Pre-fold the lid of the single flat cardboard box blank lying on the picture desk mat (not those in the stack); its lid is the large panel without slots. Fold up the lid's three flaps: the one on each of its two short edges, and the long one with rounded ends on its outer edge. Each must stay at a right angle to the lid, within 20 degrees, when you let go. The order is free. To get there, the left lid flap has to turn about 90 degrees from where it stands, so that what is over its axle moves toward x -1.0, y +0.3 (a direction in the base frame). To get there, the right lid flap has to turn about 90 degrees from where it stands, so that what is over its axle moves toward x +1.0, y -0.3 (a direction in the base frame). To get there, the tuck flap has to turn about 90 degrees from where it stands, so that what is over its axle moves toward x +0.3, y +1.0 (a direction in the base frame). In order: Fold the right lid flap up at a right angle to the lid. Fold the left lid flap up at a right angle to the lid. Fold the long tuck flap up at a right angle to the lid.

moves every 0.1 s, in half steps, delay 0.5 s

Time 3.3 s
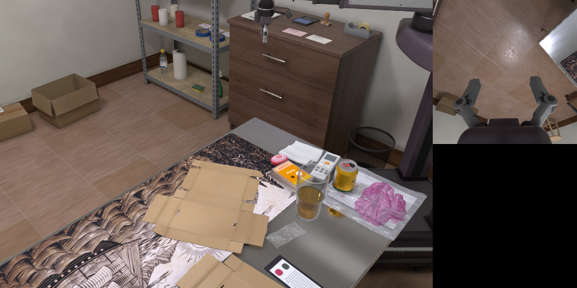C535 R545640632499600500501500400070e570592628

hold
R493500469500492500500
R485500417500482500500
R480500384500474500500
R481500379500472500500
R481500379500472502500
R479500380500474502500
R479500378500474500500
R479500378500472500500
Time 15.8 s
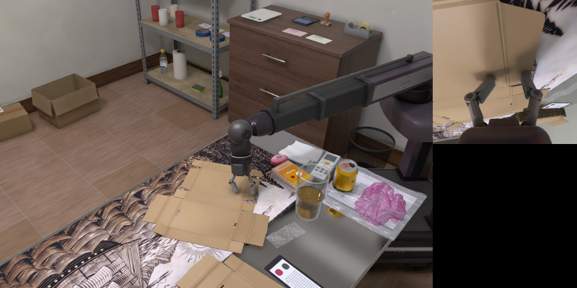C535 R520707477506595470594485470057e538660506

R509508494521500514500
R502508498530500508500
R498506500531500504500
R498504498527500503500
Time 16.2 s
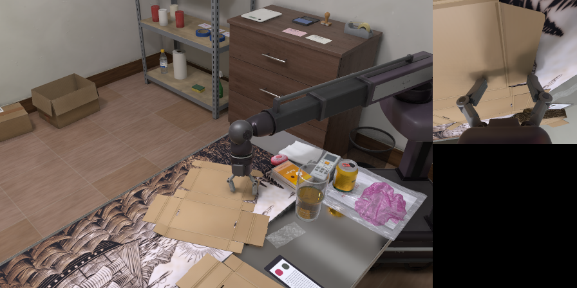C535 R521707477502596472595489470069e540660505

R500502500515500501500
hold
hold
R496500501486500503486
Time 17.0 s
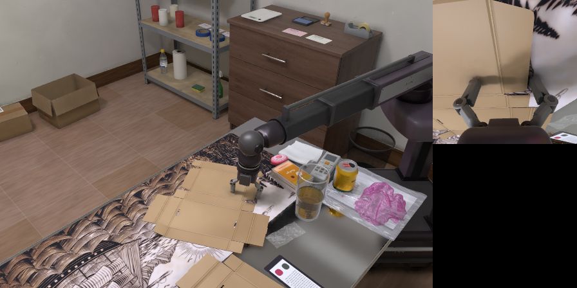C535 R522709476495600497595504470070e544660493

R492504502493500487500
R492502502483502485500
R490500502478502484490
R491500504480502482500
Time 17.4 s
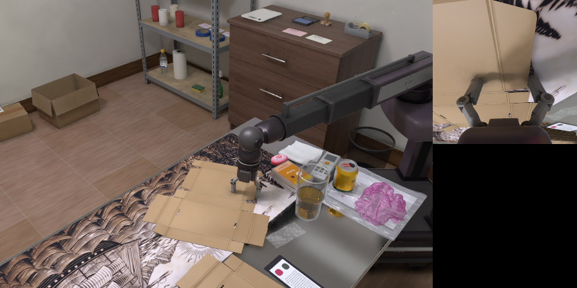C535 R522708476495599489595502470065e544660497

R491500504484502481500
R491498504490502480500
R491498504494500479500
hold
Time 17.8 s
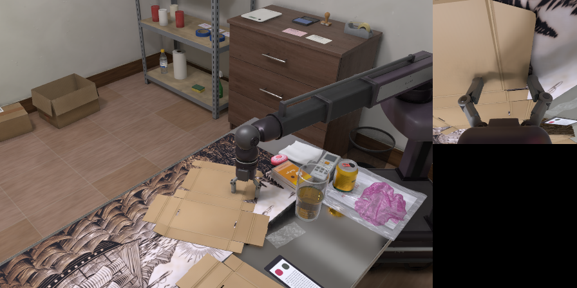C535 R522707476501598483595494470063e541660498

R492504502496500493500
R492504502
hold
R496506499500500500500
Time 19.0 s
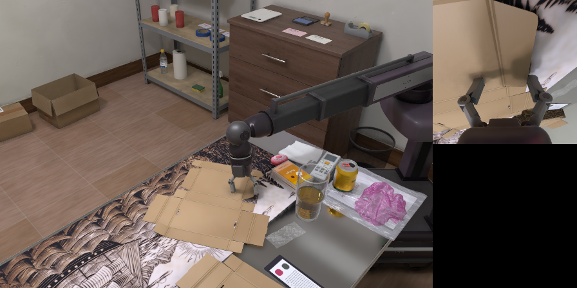C535 R522706476511596473593481470063e536660503

R502498500498502502500
R506500499498502511500
R510500498497500517500
R511500496497500517500
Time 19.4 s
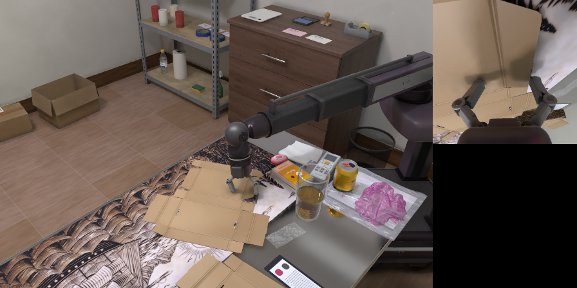C535 R521707476513596473593479470069e535660503

R509504496505500515500
R504506499517500513500
R500508500520500510500
R498506500520500508500
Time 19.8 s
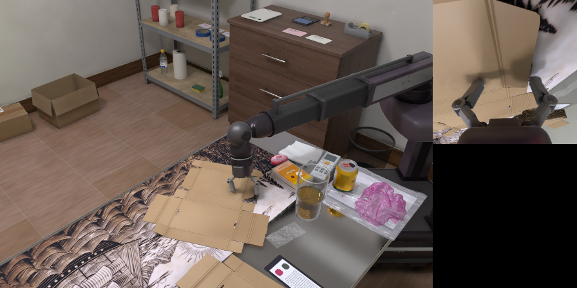C535 R522707476508596472594484470070e537660504

R498504500513500505500
hold
R500500500
R500500500500500500500
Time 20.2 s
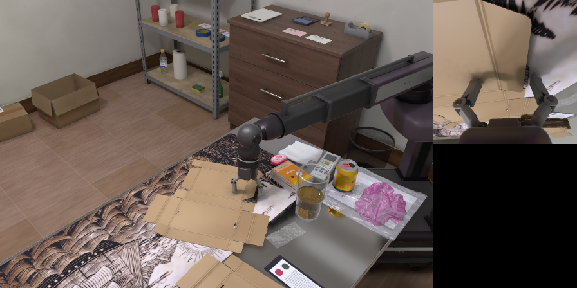C535 R523708476497598479595496469070e544660502

R500500500500500500488
R496498501494500501500
R493496504490500502484
R491500504496500501500
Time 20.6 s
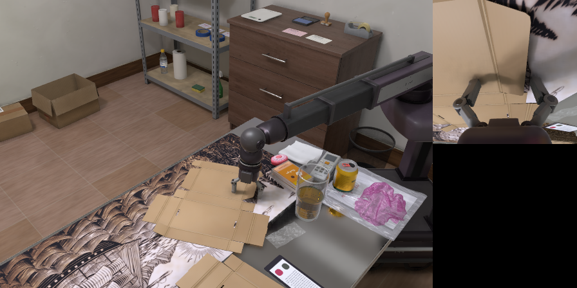C535 R523709476494599487595502469070e546660497

R492504502504500497500
R492506502500500492500
R492504502494500489491
R492502502485500485500
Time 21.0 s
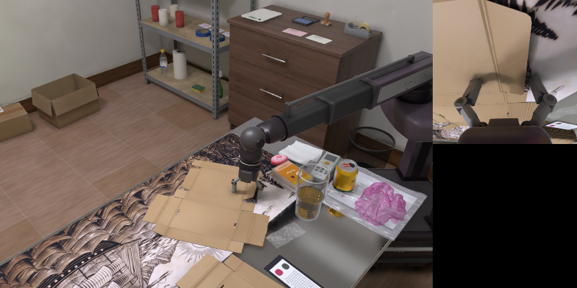C535 R523708476493599484595502469067e546660498

R493498504479500480500
R491496504479500476500
R491494504483500475500
R493496504490500482490
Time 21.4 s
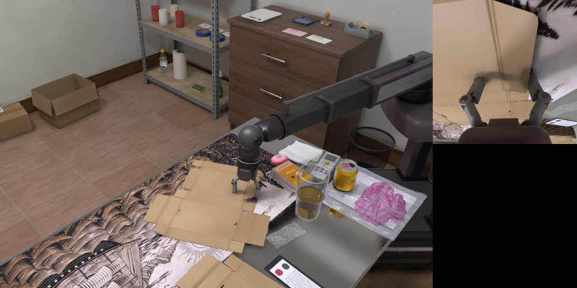C535 R522708476496599483595499469061e544660499

hold
R500502500501500496492
hold
R507500496499500494497
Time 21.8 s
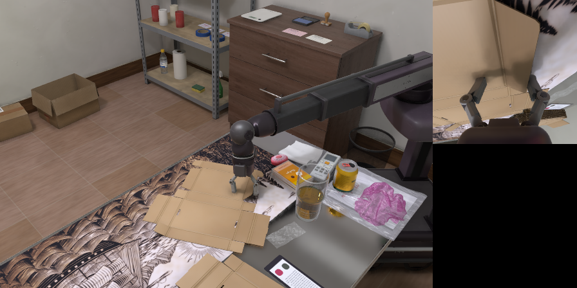C535 R521706477507595470594483470058e539660504

R509500496499500494500
R507500496499500494497
R507498496499500494505
hold
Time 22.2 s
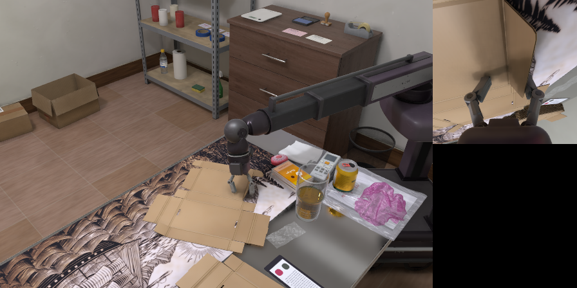C535 R520706477510594468593479470049e535660507

hold
R504496499495502495490
R500494502491502494500
R500496502491502494490
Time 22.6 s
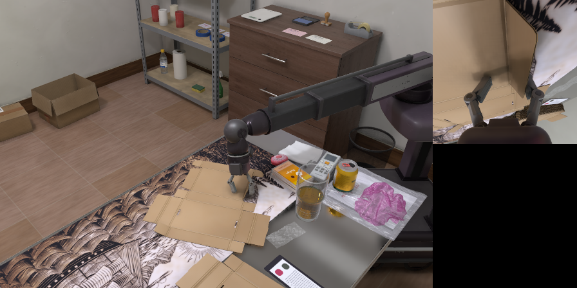C535 R520706477511594468593479470049e535660507

R500496500493502495490
R504494499491502498481
R510492500489502498490
R510494500495500495481
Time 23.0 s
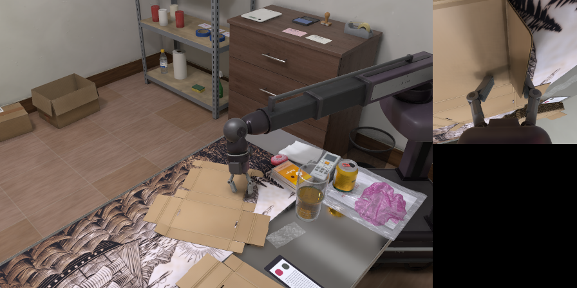C535 R519705478511593465593478470042e534660508

R508498498504498489500
hold
hold
hold
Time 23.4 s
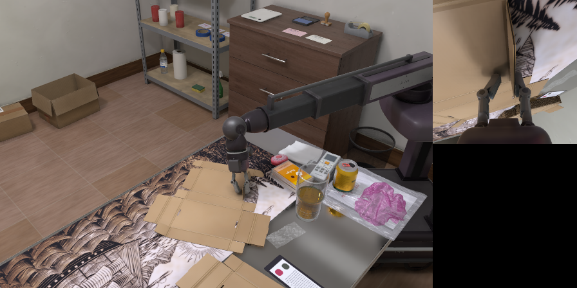C535 R519705478512591460592475470020e534660511

R500496500495502503520
R498494500491504504540
R496494501492502502500
R496496499497500495540
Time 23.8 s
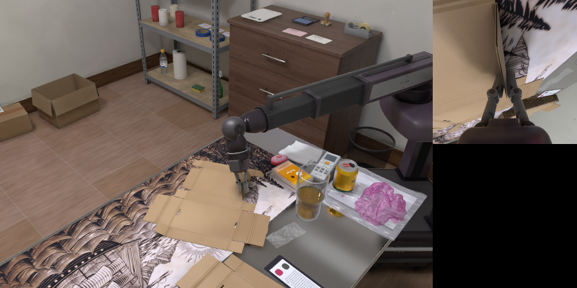C535 R521704478517590460591470471004e534660511

R493498495506496480540
R491498496516490468536
R489498498520486467500
R488496500519486474500
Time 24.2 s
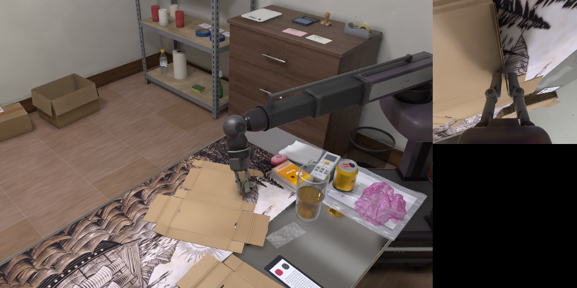C535 R521703478514589456591471470015e535660512

R488492502519486476500
R484492503518488478500
R469494508512492487500
R452500514504498499500
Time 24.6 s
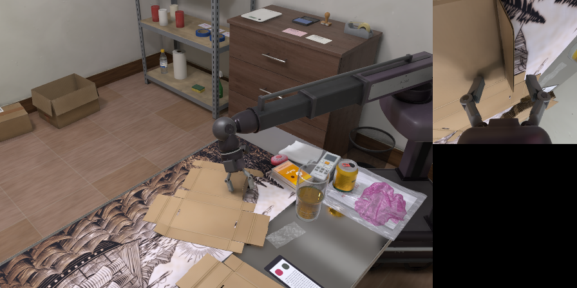C535 R519703477531588463586458472066e527660509

R448504515491504508500
R454504514481510516500
R458502515477512519500
R456500515478510521500
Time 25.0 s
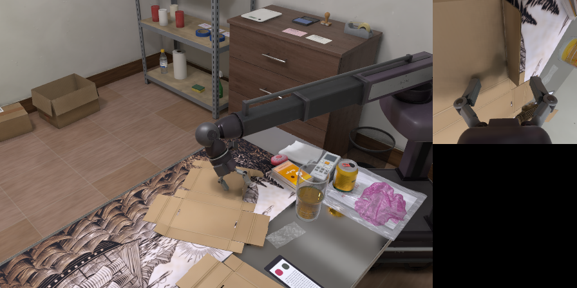C535 R516702478548585479581447474070e514660502

R439506519480508531500
R422510527486504542496
R418512527497500544500
R421512525505496542500
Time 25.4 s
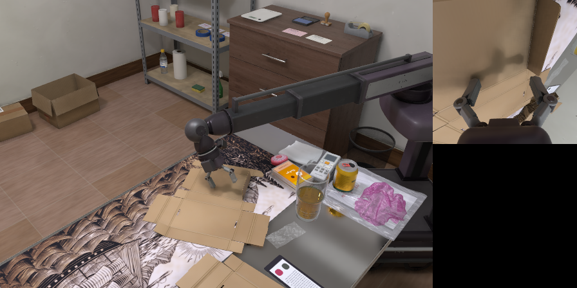C535 R504702481539586468584452475070e506660509

R442512518511494532500
R466512511517496523500
R484516503529498510500
R496516499537498500500
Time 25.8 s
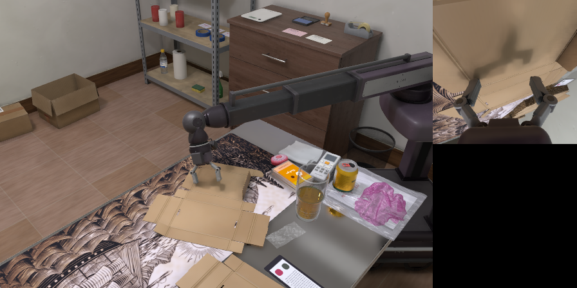C535 R490704486517589458593471476070e504660517

R500510498526498497500
R500504500510500498500
hold
hold
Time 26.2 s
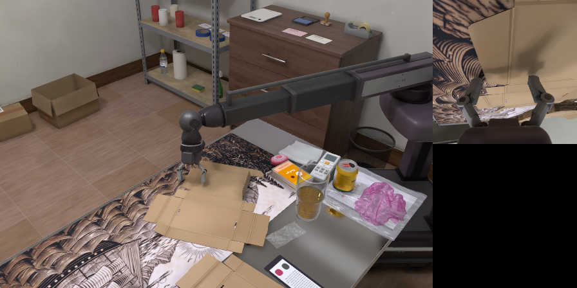C535 R479707489499596471597494478066e502660515

R511496502488500500489
R517494503480500502480
R515496503488500502500
R510500500498502500500
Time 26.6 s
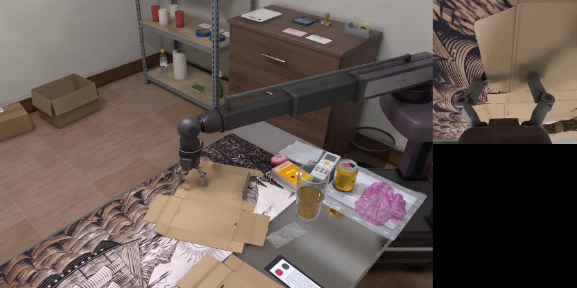C535 R479708489499598482597497477066e501660510

R507504496504502497500
R505506497504500499500
R507506496504500507500
R509504496501500514500
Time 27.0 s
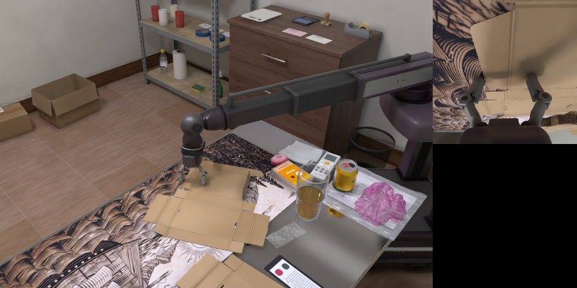C535 R480707490496597474598498478058e503660513

R509502496502500518500
R509500496503498522500
R509500496503498522500
R509500496502498520500
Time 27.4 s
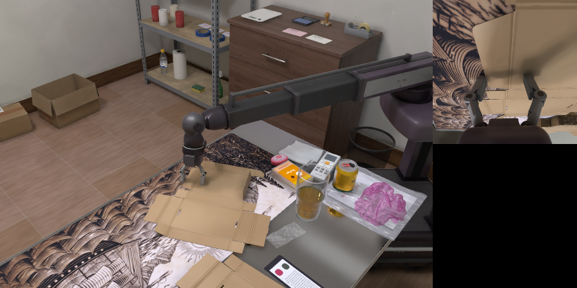C535 R480707490495597476597499477054e504660513

R507500496
R507502496501500506500
R505504497
hold
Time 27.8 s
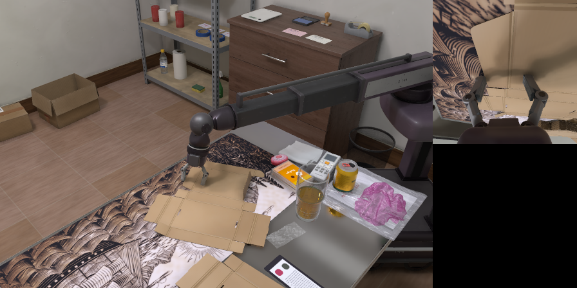C535 R481706490482596476597512477056e510660513

hold
hold
hold
R498504498500500500500
